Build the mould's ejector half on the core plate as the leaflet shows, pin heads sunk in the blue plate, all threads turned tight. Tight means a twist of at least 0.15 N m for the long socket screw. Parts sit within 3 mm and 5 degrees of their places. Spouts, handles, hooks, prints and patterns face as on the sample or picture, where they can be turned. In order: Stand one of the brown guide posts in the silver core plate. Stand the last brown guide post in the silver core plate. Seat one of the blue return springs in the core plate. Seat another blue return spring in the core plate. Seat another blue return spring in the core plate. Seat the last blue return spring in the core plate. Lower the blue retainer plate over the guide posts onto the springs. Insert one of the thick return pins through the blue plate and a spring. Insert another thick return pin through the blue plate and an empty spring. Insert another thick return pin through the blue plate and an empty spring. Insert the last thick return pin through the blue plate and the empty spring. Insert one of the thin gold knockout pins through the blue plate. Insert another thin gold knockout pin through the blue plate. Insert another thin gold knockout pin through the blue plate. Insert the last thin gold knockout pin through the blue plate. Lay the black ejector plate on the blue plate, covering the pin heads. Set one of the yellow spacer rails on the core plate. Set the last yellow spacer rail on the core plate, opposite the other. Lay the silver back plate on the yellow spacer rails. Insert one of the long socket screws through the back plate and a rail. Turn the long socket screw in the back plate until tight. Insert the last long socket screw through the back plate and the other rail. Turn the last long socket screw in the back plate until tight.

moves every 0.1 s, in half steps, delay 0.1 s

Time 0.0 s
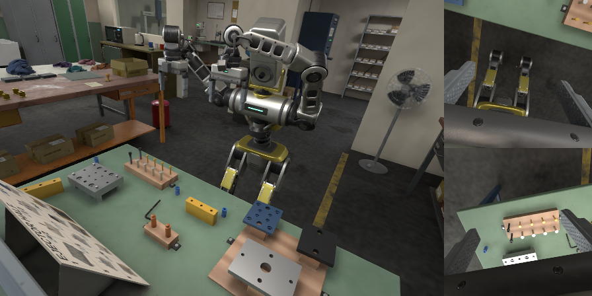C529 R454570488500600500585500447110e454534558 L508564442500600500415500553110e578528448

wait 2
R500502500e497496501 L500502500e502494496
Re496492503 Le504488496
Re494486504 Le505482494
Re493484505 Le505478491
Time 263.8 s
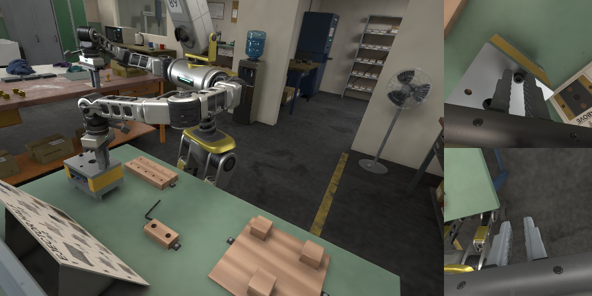C529 R362579514500600500418500558017e374555578 L409618414500600500512500401017e478556396

L500500500500386500500e500496500
Re498506499 L501502498500386500500
L500500500500386500500
L500500500500384500500e500498500
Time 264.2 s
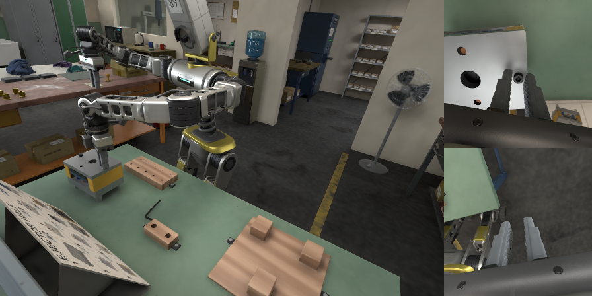C529 R362579514500600500418500558017e374556578 L409618414500600500581500441017e478555396

L500498500500384500500
L500500500500386500500e499490502
Re500502500 L500502500500386500500
L500500500500386500500
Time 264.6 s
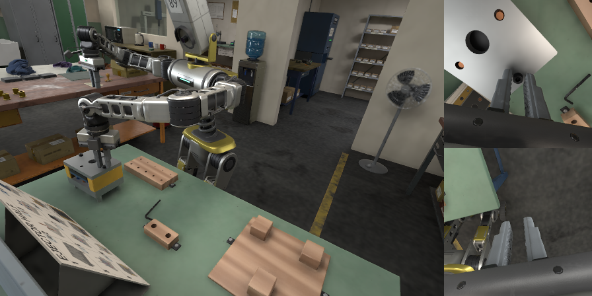C529 R362579514500600500418500558017e373556577 L409618414500600500598500521017e478554396

L500498500500398500483
L502502501500456500500
L500500500500518500500
L500500500501550498500
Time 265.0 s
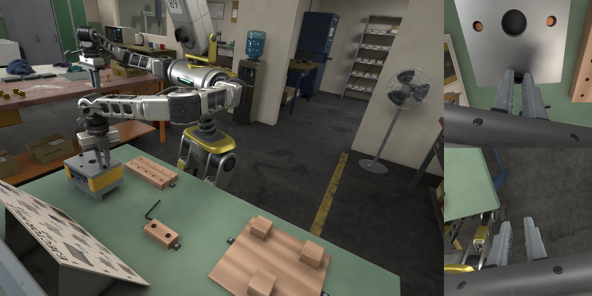C529 R362579514500600500418500558017e374555578 L409618414500600500576500565012e478554396

L500500500501554498500
L500500500500536500500
hold
hold
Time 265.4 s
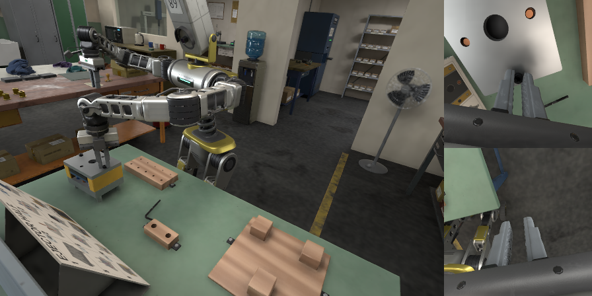C529 R362579514500600500418500558017e374555578 L409618414500600500592500540012e478554396

L500500500500534500500
L500500500500566500500
L500500500500580500500e500500500
L500500500500584500500
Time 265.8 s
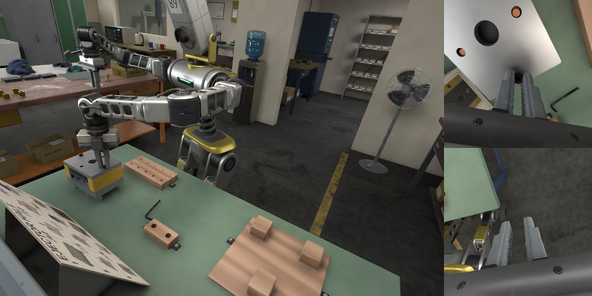C529 R362579514500600500418500558017e374555578 L409618414500600500599500511011e478555396

L499500502500586500500
L499500502500580500510
L500500500500552500505
hold
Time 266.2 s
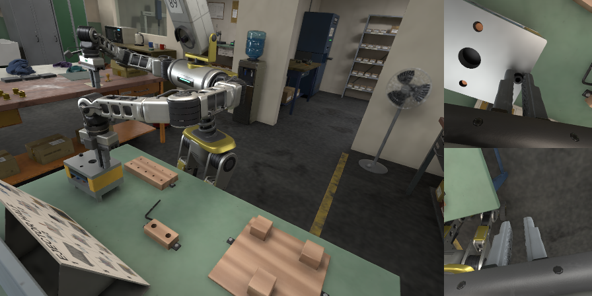C529 R362579514500600500418500558017e374555578 L409618414500600500590500455021e478556396

hold
hold
hold
L500478500e502480501
L504454502
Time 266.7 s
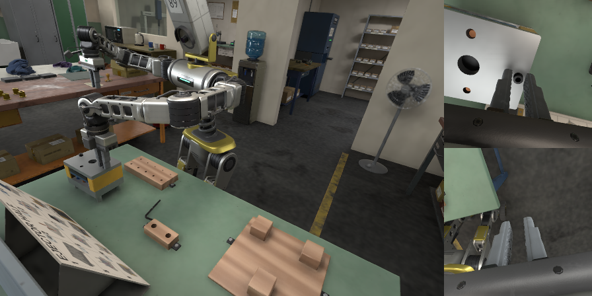C529 R362579514500600500418500558017e374556578 L409618414500600500588500452018e478554396

L521438511
L542434519500500500540
L561438526500500500540
L568444530500500500528
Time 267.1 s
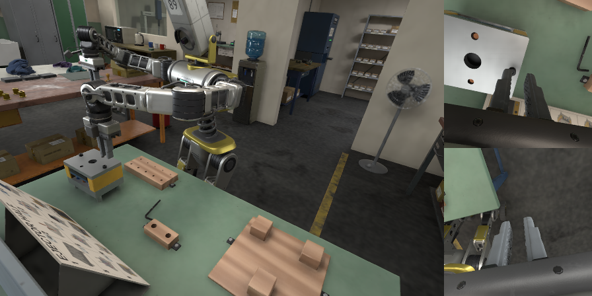C529 R362579514500600500418500558017e373556577 L415605417500600500588500452047e485547394

L570448531
L568450530e547472488
L559458525e540474491
L546468521e530480495
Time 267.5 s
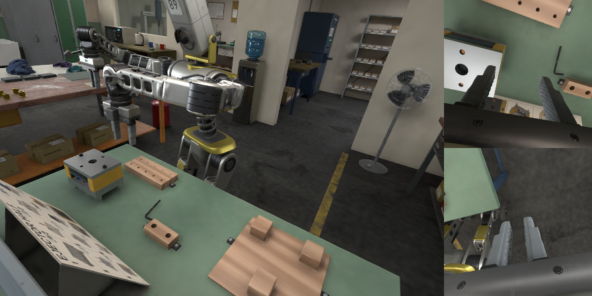C529 R362579514500600500418500558017e374555578 L429594423499600499588500452060e495542391

L526484511
L509494505
hold
hold
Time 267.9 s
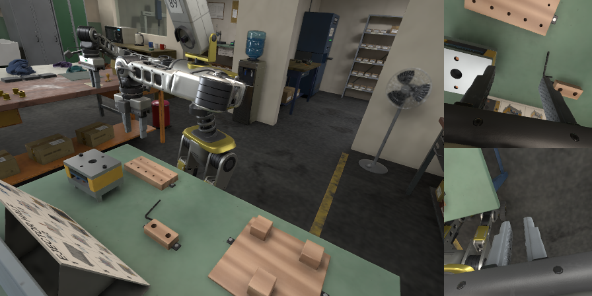C529 R362579514500600500418500558017e374555578 L434591425500600499588500452060e497541391

hold
hold
hold
hold
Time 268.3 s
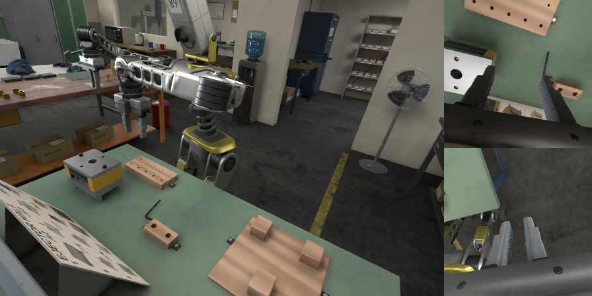C529 R362579514500600500418500558017e374555578 L434591425500600500588500452060e497541391

hold
hold
hold
hold
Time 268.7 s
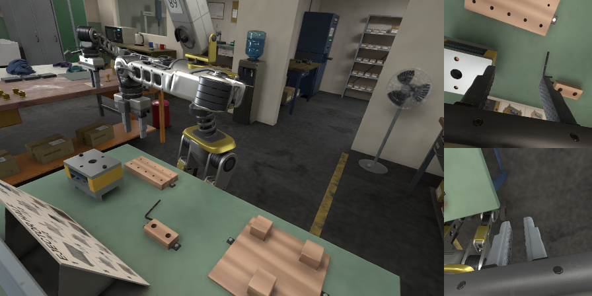C529 R362579514500600500418500558017e374555578 L434591425500600500588500452060e497541391

done
